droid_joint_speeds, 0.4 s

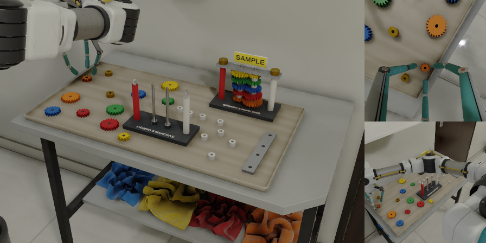R joints 78 -2 -84 72 71 -91 -20, 611 157 46, -1 0 -100, -5 100 0, 51, tips 0 -32 200, 28 16 200, -28 16 200. Torso joints 290. Base. Camera -379 -822 739, 71 43 -55, 52 -85 0

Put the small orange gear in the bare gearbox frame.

[-0.03, -0.01, -0.02, -0.04, -0.03, 0.04, -0.02, 0.70, 0.000, 0.000, 0.000, 0.000, 0.000, 0.000, 0.000, 0.000, 0.000, 0.000, 0.000, 0.000, 0.000]
